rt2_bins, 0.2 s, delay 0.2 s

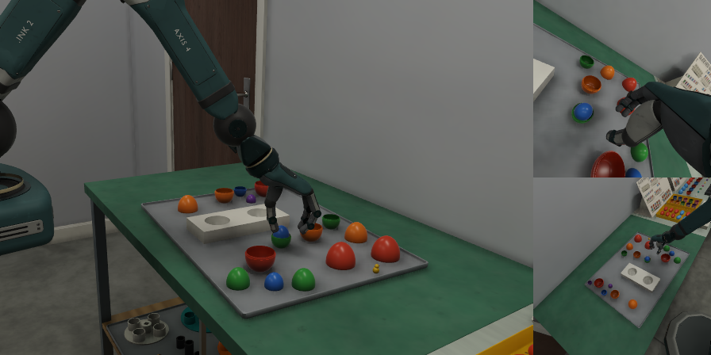R 532 -243 78, 3 5 -100, 83 -55 0, 39, tips 15 20 125, 24 74 126, 7 74 125. Base. Camera -111 -878 440, 65 71 -28, 75 -67 3

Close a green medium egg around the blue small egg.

0 117 108 128 134 123 107 151 128 128 128 128 128 128 128 128 128 128 128 128
